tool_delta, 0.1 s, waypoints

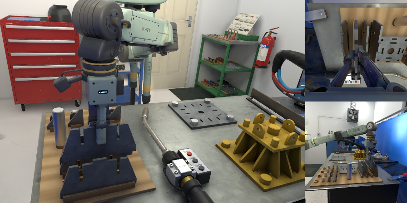R -95 284 436, 0 100 0, -35 0 94, 6. Base. Camera 432, 3 40 91, 100 -8 0

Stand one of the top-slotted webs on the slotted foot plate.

R445533450500499499495 B499500500
